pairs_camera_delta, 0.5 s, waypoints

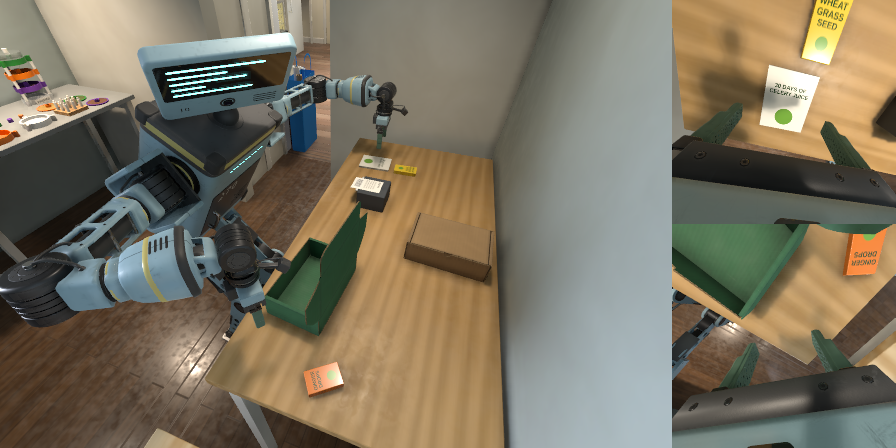R -192 198 730, 0 74 68, 46 60 -65, 74. L 206 -382 1406, 0 74 67, -29 64 -71, 110. Base. Camera 780, 1 -74 -67

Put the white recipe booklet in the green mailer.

R: position x=+0 y=+0 z=+0 | L: position x=-4 y=+61 z=+52 | base forward=+0 left=+0 turn_left=+0.0
